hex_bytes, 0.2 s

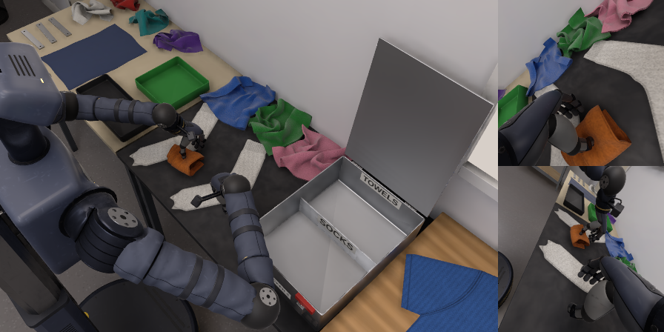R -96 1158 765, 0 100 0, -37 0 93, 53, tips 15 13 124, 21 81 125, 4 81 125, -12 81 122, -27 82 109. L -211 1224 1011, -13 98 -15, -67 -20 -71, 50, tips 15 -14 125, 21 -79 125, 4 -79 125, -12 -80 121, -28 -82 109. Base. Camera 2062, -1 79 61, 100 1 0

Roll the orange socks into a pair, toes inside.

80080080080080080073F8008008008008008008008008008008008008008008007F88087E581E7F87FF7E580D7F27F7800800800800800800800800800800800800800800800
